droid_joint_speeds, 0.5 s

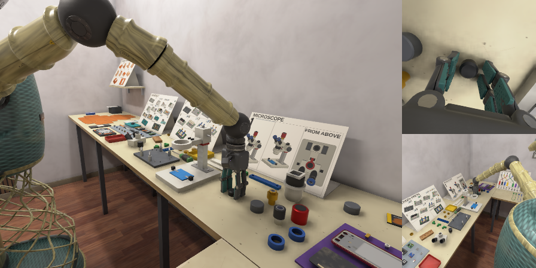R joints 121 39 16 74 -43 -53 -14, 844 -545 20, 0 0 -100, -29 96 0, 48. Torso joints 552. Base. Camera 461 -1110 393, 40 88 -25, 91 -41 2

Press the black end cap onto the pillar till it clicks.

[0.01, -0.01, -0.01, 0.01, -0.01, 0.01, 0.02, 0.81, 0.000, 0.000, 0.000, 0.000]
